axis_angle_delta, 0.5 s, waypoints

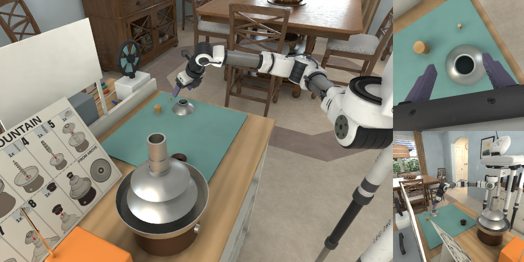R 874 -173 106, 50 -13 -85, -25 -97 0, 74. Base. Camera 351 648 654, 38 -69 -62, -87 -49 0

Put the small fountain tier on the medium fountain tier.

position: 0.7 -0.9 -1.7; rotation: -0.08 -0.01 -1.00 1.0
base: 0.0 0.0 0.0
